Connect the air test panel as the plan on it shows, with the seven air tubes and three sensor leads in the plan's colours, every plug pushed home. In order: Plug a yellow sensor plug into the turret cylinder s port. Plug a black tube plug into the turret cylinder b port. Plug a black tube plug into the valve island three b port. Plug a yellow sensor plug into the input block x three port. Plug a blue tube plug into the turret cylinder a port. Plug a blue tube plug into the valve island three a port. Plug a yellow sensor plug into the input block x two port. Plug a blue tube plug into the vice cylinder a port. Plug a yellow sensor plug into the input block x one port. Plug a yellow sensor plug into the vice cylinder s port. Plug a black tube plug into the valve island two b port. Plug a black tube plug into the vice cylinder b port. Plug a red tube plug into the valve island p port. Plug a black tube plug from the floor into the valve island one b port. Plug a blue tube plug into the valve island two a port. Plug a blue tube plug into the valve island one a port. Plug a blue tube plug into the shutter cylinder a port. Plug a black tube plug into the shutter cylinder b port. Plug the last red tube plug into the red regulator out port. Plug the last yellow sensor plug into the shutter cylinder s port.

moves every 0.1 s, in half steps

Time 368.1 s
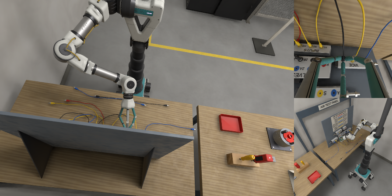C562 R500755318501568427587463467012t500489700i508508698m487508699e417672394

R481524454500524500500
R487520468500518500500
R493510483
R498504492
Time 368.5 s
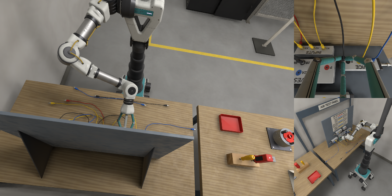C562 R497758313493568427583463458012t500489700i508508698m487508699e422675393

hold
hold
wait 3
R516500491502498499500
R528502482504496501500
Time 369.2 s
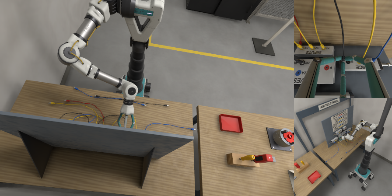C562 R497759312494568427583463458012t500489700i508508698m487508699e422675392

R534502472506496500500
R527502470504496501500
R518500474
R507498479502498499500
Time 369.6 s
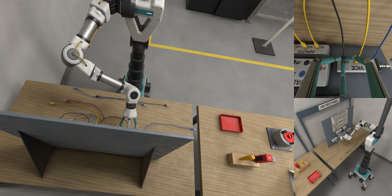C562 R502760308495570429584465459012t500489700i508508698m487508699e427675390

R504496484
R502494487e503492497
R501494489e503492497
R501496489
